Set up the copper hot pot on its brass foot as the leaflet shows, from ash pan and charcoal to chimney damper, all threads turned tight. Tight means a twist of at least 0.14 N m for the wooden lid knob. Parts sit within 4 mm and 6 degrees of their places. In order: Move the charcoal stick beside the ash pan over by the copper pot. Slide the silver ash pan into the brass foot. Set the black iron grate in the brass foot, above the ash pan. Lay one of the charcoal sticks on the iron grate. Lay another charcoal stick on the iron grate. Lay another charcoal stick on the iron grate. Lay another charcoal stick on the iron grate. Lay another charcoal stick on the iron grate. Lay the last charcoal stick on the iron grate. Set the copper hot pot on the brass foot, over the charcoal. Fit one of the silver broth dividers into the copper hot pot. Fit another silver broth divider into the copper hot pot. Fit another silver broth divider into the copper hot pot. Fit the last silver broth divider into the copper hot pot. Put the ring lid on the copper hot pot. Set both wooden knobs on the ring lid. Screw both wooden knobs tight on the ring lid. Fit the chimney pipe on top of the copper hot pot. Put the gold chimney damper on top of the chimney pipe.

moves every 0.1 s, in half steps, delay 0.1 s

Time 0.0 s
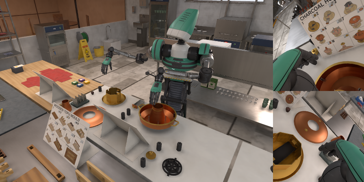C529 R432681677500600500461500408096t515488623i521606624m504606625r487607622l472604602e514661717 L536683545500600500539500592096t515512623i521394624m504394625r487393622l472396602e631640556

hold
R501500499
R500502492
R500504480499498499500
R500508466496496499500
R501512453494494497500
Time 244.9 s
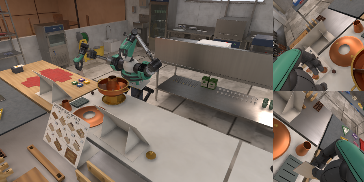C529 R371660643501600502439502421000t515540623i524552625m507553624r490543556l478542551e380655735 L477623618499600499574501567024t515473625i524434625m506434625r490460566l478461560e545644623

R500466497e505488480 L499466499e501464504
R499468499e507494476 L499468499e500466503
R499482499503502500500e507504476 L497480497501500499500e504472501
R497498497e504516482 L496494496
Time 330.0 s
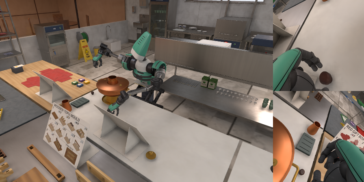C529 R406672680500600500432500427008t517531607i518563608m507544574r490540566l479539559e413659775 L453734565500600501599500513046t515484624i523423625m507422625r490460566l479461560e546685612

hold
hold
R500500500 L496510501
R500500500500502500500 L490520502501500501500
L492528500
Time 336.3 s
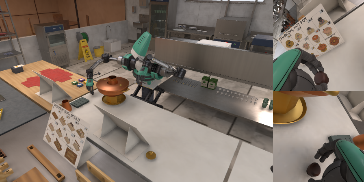C529 R384740677501600501512501401046t515516625i523577626m506577626r490540566l479539559e410679776 L512672596499600500555501583024t515474624i523436625m505434625r490457556l478458550e601664621

hold
hold
Rt500503500i500497500m500497500
Rt500505500i500495500m500494500
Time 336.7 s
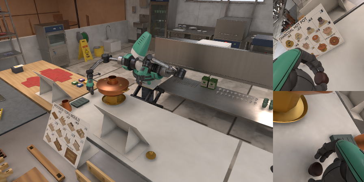C529 R384741677501600501513501401046t515516625i523577626m506577626r490540566l479539559e410679776 L512672596499600500555501583024t514474624i523436625m507434625r490457556l478458550e601664621

Rt500505500i500494500
Rt500505500i500494500m500494500
Rt500505500i500494500m500494500
Rt500505500i500494500m500494500
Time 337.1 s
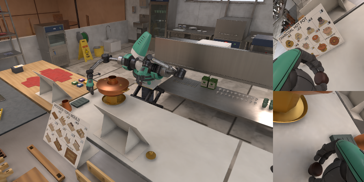C529 R384741677501600501513501401035t515521625i523571626m506571626r490540566l479539559e410679776 L512672596499600500555501583024t514474624i524436625m507434625r490457556l478458550e601664621

Rt500505500i500494500m500494500
Rt500501500i500494500m500499500
hold
Rt500510498i500497499m500495498r500500499
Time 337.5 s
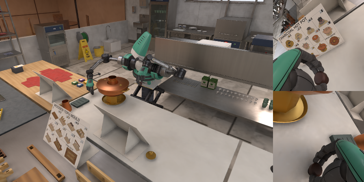C529 R384741677501600501512501401027t515524625i524565626m506567626r490540566l479539559e410679776 L512672596499600500555501583024t514474624i524436625m507434625r490457556l478458550e601664621

Rt501518496i499494498m500492497r500500497l500500497 Lt502480494m499511496
Rt501518495
Ri499492498m500491497r500500497l501500497
Rr500500497l501501498 L500498500
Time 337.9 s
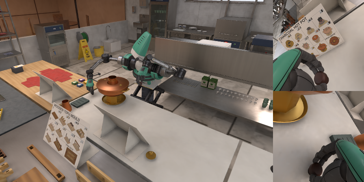C529 R384741677501600501512501401024t515526625i524564626m506566626r490540563l479540557e410679776 L512672596499600500555501583024t514474624i523436625m506434625r490457556l478458550e601664621

R500494500l501501498 L497496503
R500472500t502516496r500500497l500500498 L486498511500502500500
R500444500r500500497l500500498 L471502524500506500500
R503418500 L455502537500508500500
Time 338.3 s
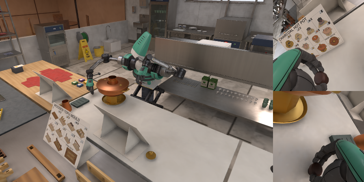C529 R384739677501600501513501401024t515526624i524564626m506566626r490540561l479540555e410679776 L511672597499600500556501583024t514474624i523436625m506434625r490457556l478458550e600664621

R507402499r500501498l500501498 L445500547500510500500e465476490
R514396497 L438500551500512500500e459472490
R520394497t501518495i498491497r500501498l500501498 L437502553500512500500e453472491
R527396493t501516496i498492497r500501499 L437504553500512500500e450476491
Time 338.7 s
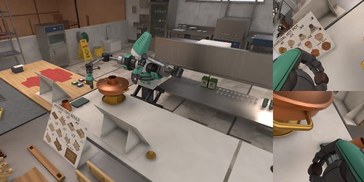C529 R385721676501600501512501401024t516526624i524564626m506566626r490540558l478541552e410676777 L500672605500600500561501579024t514474624i523436625m506434625r490457556l478458550e593659619

R535400490l500501499 L437502553500512500500t503480494e448474493
R545406488500498500500r499502499 L437502553500512500500
R554408485e501466484 L438502551500512500500
R566418484500498500500e503464486 L440504550501512501500
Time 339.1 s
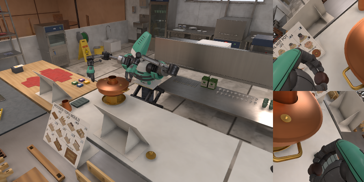C529 R392700674500600501513501401024t515526624i523564625m506566626r490542557l478542551e410671775 L487673616500600499568500574024t515474624i523436625m506434625r490457556l478458550e582654617

R575426481500498500500 L441506549501512501500
R583440478500496500500 L442512547500510500500
R586448475 L445516544500510500500t501486496i499507498m500508497
R587460477 L451524541500510500500
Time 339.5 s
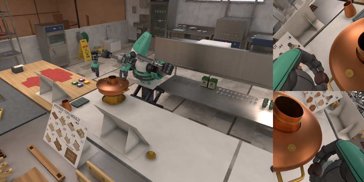C529 R409683670500600500515500401024t515526624i523564625m506566626r490543556l478542551e411663771 L473675627501600500574500567024t516474624i523436625m506434625r490457556l478458550e568650617

R582474479499498499500 L459528536500508503500e466494503
R559502485 L475534523e482498502
R534524491 L490532510500502500500t501484496e493508496
R514524497 L497522503500502500500e499510496
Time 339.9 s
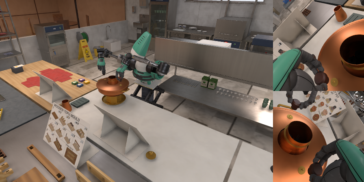C529 R423681666500600500516500401024t515526624i523564625m506566626r490543556l478542551e411661768 L466681633500600500577500564024t515474624i524436625m506434625r490457556l478458550e562650617

R503510500
hold
hold
hold
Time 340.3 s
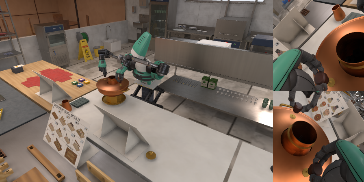C529 R424683666500600500516500401024t515526624i523564625m506566626r490543556l478542551e411661768 L465683634500600500577500563024t515474624i524436625m506434625r490457556l478458550e563651617

hold
R500504497500500503500t502517496 L501498501t501483496i498508498m500509497
R501506496499494504500t502518496m500491497 L501498504497494500500i498509498
R503506497497462503500e498498490 L501498504497462500500
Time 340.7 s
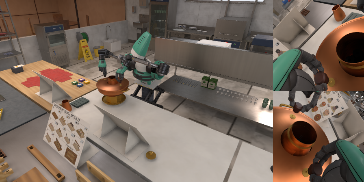C529 R424683666500600500516500401024t515526624i523564625m506566626r490543556l478542551e411661768 L466683634500600500577500563024t515474624i523436625m506434625r490457556l478458550e563651617

R501502501499428501500 L500498503500428500500
R499500501500410500500t501519494i499491497m499490496 L499498501500410500500t502481495i499509497
R499500501500406500500t502521494i499489497m499489496 L499500501499406499500t502479494i499510497m500510496e428456542
R500500500500406500500t502523492m499488495 L500500500499406499500t502477493i499511496m500511496e434438561
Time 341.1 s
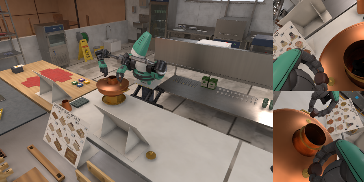C529 R424684666498600498555500416024t516526625i524564625m506566626r490543556l478542551e410662764 L466683634500600499545500589024t515474624i523436625m506434625r490457556l478458550e554645621

R503500500500406500500t502524492i498488496m500487495 L501498501499406499500e440424581
R503500500500406500500 L503496500499404499500e440440578
R501500501500404500500 L503496500500404500500
R499500501503406500500e513494412 L500500500500406500500e434496544
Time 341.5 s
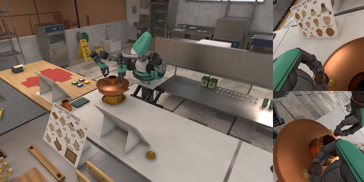C529 R425684666500600497595499468023t516527624i524564625m506566626r490543556l478542551e409661749 L466683634501600500480501598024t515474624i524437625m507434625r490457556l478458550e542633635

R499500499503412500500 L499502499500414500500e442496547
R501500499501442501500 L500498500497444500500
hold
Rt501520494i498490497m500489496 L503496503500496500500t502480494i498509497m499510496
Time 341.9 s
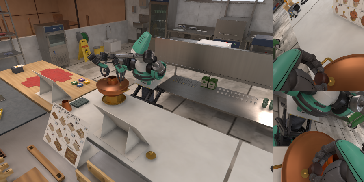C529 R424684665503600498597498525023t516527624i524564625m506566626r490543556l478542551e411661734 L466683634501600500430501571024t515474624i524437625m507434625r490457556l478458550e531632643

Rt501517495i498491497m500491496 L501498501t501483496i498507498m499508497
hold
Lm500508497
Rm500491497
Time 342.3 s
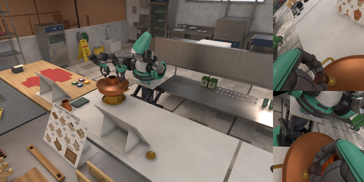C529 R425684666502600498596499526024t516526624i524564625m506565625r490543556l478542551e412661733 L466683634501600500428501570024t515474625i523436625m506434625r490457556l478458550e530632643

R499506501 L501508499
R496520501 L501522496e500502497
R494528500501500501500 L500528494
R497522500 L500522497
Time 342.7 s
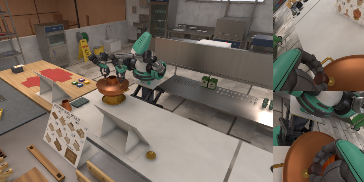C529 R424686666501600498596499526024t516526624i524564625m506566626r490543556l478542551e411662734 L466685634501600500429501570024t515474625i523436625m506434625r490457556l478458550e530632643

R500512500 L499514499
R501508501 L501510501
R501508501 L501508501
R500508500 L501506501
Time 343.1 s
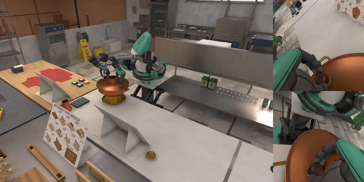C529 R424689666501600499596499526024t516526624i524564625m506566626r490543556l478542551e411663734 L466689633501600500429501570024t515474625i523436625m506434625r490457556l478458550e530633642

R500506500 L500504500
hold
Rt501520494i499490497m499489496
Rt501522494i499489497 Lt501482495i499509497
Rt502524492m499488495 Lt501480494i499510497m500510496
Lt501476492i499511496m500511495
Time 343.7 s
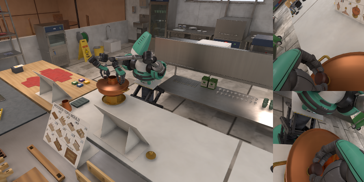C529 R424690666501600499596499526023t516526624i524563625m506565625r490543556l478542551e411664734 L466690634501600500429501570024t515474625i523436625m506434625r490457556l478458550e530633642

R500500500i498489496m500488495 Lt501480494i499510497m500510496
R500500500500524500500e495496523 L500500500499524501500t501484495i499508497m500508497
R501500499499568501500 L500500500500568500500i498508498
R503500500499602501500e485502595 L500500500500604500500t501481495i498509498m500509497e572484470
R501498499499616499500 L499498501500616500500t501479494i498509497
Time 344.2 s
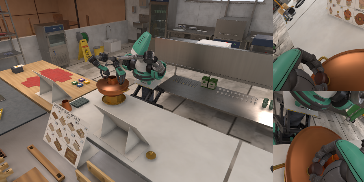C529 R424690666500600499600500506023t516527624i525564625m506565625r490543556l478542551e409663739 L466690634501600500444501583024t515474624i524437625m507434625r490457556l478458550e534632640

R501498499499618499500 L499498501500618500500t501477493i498510496m500510496e594504452
R501498499497620500500 L500500500500618500500t501477493i498511496m499511496
R501498499497618500500e511498589 L500500500501618501500e598536443
R500498497497618500500 L500500500501618501500
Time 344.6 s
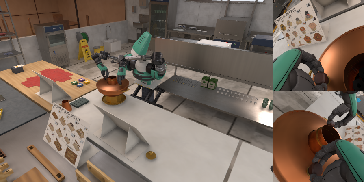C529 R424690666498600499572501431023t515527624i525564625m506565625r490543556l478542551e408664760 L465690634501600499524500597024t515474624i523436625m507434625r490457556l478458550e552633631

R500498497499618499500 L500500500501618501500
R500498497497618500500 L500500500501616501500e569572453
R500498497499616501500e511462497 L501500499501616501500
R499498499499614501500 L501502499501614501500
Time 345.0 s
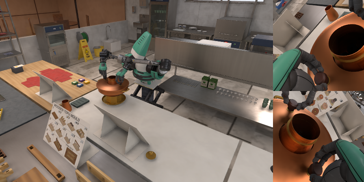C529 R424690665499600500497500400023t515526624i524563625m506565625r490543556l478542551e411663770 L465690634501600500588499548024t515474624i523436625m506434625r490457556l478458550e568645620

R499498499500614500500 L500502497501612501500
R499498499501614501500e516434429 L500502497501610501500
R499498499501614501500 L499504499503612500500e453548482
R499498499501614501500 L500504500503614500500
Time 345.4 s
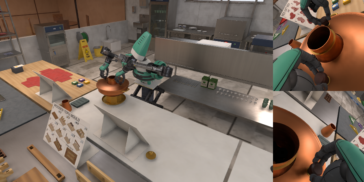C529 R424691665500600501426500433023t515527624i525564625m506565625r490543556l478542551e413652761 L466689634500600499595500470024t516474624i523436625m506435625r490457556l478458550e569658614

R497500500501616501500 L499504501501618499500
R497500500501618501500e540452399 L499504501501618499500e395524507
R499500501501602501500e549452419 L499504501503602497500
R500498500501558501500 L497504503503558497500
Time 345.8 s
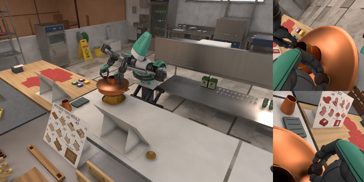C529 R423690665500600501400500508023t515526624i524563625m506565625r490543556l478542551e419641743 L466689634499600499543500410024t516474624i523436625m506435625r490457556l478458550e553665613

R500498500503520500500 L499504504503520497500t499477493
L499504504501504499500
hold
hold
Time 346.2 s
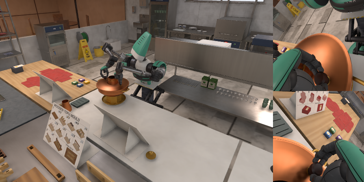C529 R423690665500600502406499533023t515527624i524563625m506566625r490543556l478542551e424637737 L466689634499600501518501402024t516474624i523437625m506435625r490457556l478458550e546666614

R500498500499506501500t502515496i498493498m500492497 L499500501500506497500t499485496i500506498m500506498
R500498500496510501500t500502500i500499500m500499500 L499496499500510497500t500498500i500501500m500501500
R500498500497504500500t500499500i500501500m500501500 L499496499499502499500t500501500i500499500m500499500
R500498500499486499500t500499500i500501500m500501500 L500498500500484500500t500502500i499499500m500499500
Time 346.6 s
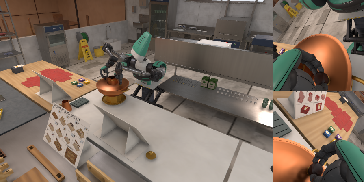C529 R423690665500600501407499537024t514526624i524564625m506566626r490543556l478542551e424637736 L466689634500600500515500401025t516475624i523436625m506435625r490457556l478458550e544666615

R503500500500446500500t500499500i500502500m500502500e485504544 L501498499500446500500t500502500i499498500m500498500e554492488
R503500500500408500500t500498500i500503500m500502500 L501498499500408500500t500502500i500498500m500498500
R503498503500388500500t500495500i500507500m500505500r500499502l500499502 L501496499500388500500t500504500i500494500m500494500r500502502l500501502e603478489
R501498504500382500500r500499504e464552599 L501498501501382501500t499502500i501494500m500494500r500501504l500501503
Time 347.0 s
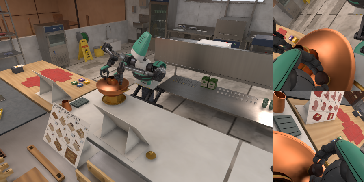C529 R423690665500600501400500503029t514524624i525566625m506569626r490543556l478542551e421639744 L466689634501600499547499412031t516477625i523432625m506432626r490457556l478458550e553664613

R500498503500382500500t501498500r501497505l501498505 L499496501500382503500m501495499r500502507l501502506
R500498503500382500500i499502500r500499506l500499503 L499496501500384503500i501498500m501499500l501501503
R501500504499384499500r500500504l501498504e479570575 L499498501500386503500r500501503e538442527
R500500503499386499500r500501503l501498503 L499498501501386501500m500501500r500500502l501501503
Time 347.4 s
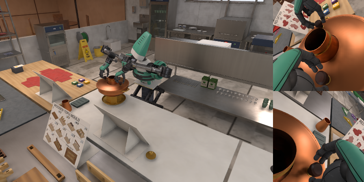C529 R424690665500600502438501422038t515520624i524573625m506573626r490540562l478540556e413654766 L466689634501600500599499485038t515480625i524427625m507426625r490459562l478460555e571654616

R500500503499388499500r500500502l501499503 L497496503500388500500r500500502l500501504
R497500503499388499500r500500502 L499498501500388500500e461424543
R496500501499386499500m501500499 L497498500497386500500r500500502l500500502
R497500500499384499500r500500501l500500501e488510461 L499498499497382500500
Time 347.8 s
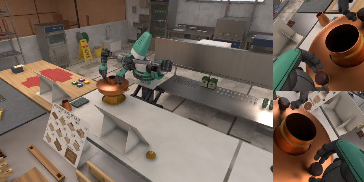C529 R424690666499600502503502400038t515520624i524573625m506573626r490541565l479539559e411661770 L466689634500600501586499552038t515480625i524427625m506427625r490459564l478461559e569643621

R500500500500382497500 L499500499499382499500r500501501e407440560
R500500500500382497500 L500500497499382499500
R500500500500382497500 L500498497499380499500e399470560
R499500499501382499500 L500500497499380499500
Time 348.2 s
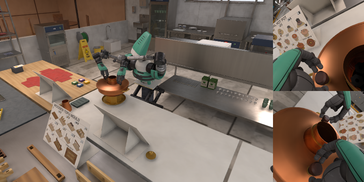C529 R424690666499600500575501434038t515520624i524573625m507573625r490541566l479539559e409662759 L465689634500600501520499598038t515480625i524427625m506427625r490460566l479461560e552631632

R499500499501380499500e510490390 L500498497499382499500e406500550
R501500499503384500500 L501500499500384497500
R503498500503420500500 L503498500499418499500
R503500500503464500500 L501500501499464499500
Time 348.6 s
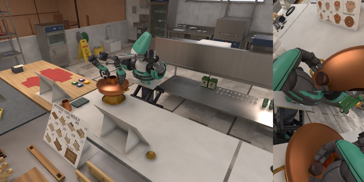C529 R423690666500600499599501511038t515520624i524573625m507573625r490541566l479539559e410661739 L465689633499600500441499581038t515480625i524427625m506427625r490460566l479461560e534631642

hold
hold
L501500501
hold
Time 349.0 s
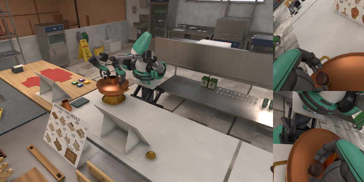C529 R423690666500600500596500527038t515520624i524573625m507573625r490541566l479539559e411661734 L465689634500600500429500570038t515480625i524427625m506427625r490460566l479461560e530632643

R499500499501498499500t500505500i500496500m500496500 L500502500501498499500t500495500i500504500m500504500
R500500500500492500500i500495500 L499504501500492500500t500494500i500505500m500505500
R500500500500490500500t500505500m500496500 L497506500500490500500m500505500
R501500501500492500500t500504500i500495500m500496500 Lt500495500i500505500m500505500
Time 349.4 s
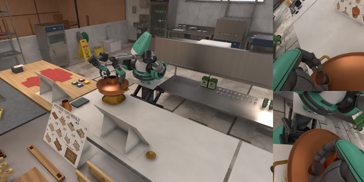C529 R423690666500600500596500529032t515524624i524570625m507570625r490541566l479539559e411662733 L465689634500600500427500569031t515476625i524430625m506430625r490460566l479461560e530632643

Rt500504500i500495500m500496500 Lt499500500i500505500m499500500
Rt500499500i500495500m500501500 Li500505500
R500500500500502500500t500503500i500499500m500499500 Lt500496499i499501500m500502499
R500500500500508500500t501512497i499496498m499495498r500500498l500501499 L500500500500506500500t501487497i499504499m500507498r500500499l500500499
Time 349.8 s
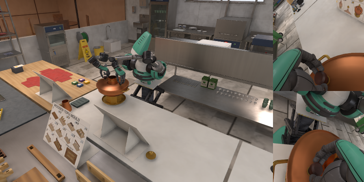C529 R423690666500600500595500532027t515525625i524566626m507568625r490541566l479539559e412662733 L465690633500600500426500567028t515475625i524434626m506431625r490460566l479461560e529633643

R500500500500528500500t502521494i499492497m499490497r500500497l501500497e495496523 L500500503500528500500t502481495i499507498m500509497r500500497l501500497e517490500
R500500500500568500500t501517495i499493498m499492497l501501497 L500498503500568500500
R501498501499600501500t501517495i499492498m500492497r500500497e484502591 L501498501500600500500i499508497m500509497r500500497
R501498501499614501500t501517495i499491498m500491497r500500497l501501497 L501496501500614500500t501482495r500500497l501500497
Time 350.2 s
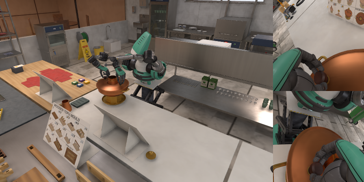C529 R423691666500600500600500510024t515528624i524566625m506568625r490541563l479539557e410662738 L465690634500600500442500582024t516472624i524435626m506432625r490460563l479461557e533631642

R503498500500618500500t502519494i498490497m500490497e497502609 L503496503500616500500t501480494i498509497m500510497e593500454
R503498500499620499500t503522493i498489497m500488496r500500497l500500498 L503496503500616500500t500478493i498510497m500511496r500500497
R501498499497618500500r500501497l500500498 L503496503500618500500t500477492i498511497r500499497l500500498e598532443
R501498499497618500500l500500498 L503496503501618501500l500500498
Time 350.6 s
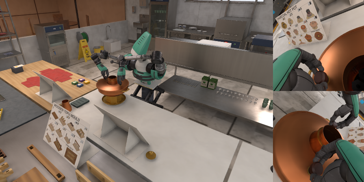C529 R424691666500600501575501434024t515528624i524565625m506568625r490541560l479540554e409662759 L465690634501600500520500598023t516472624i524435625m505433625r490460560l479461555e551631632

R501498499499616501500m499489496r500501497l500501498 L503496503501616501500r500499498e587560445
R501498499499614501500 L503496500501612501500t500478493r499499498l500499498
R501498499499612501500e513468510 L503496500501612501500
R501498499499612501500r499501499l500501499 L503496497501610501500
